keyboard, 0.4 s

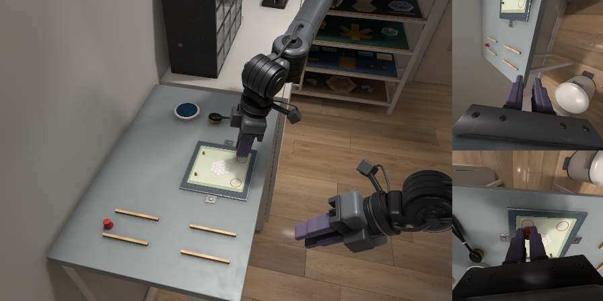R 38 597 576, -18 98 0, 3 0 -100, 13. L 143 551 315, -71 69 13, 68 72 -13, 20. Base. Camera 641, 0 72 69, 100 0 0

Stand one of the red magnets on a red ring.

R> d2 f13 x13
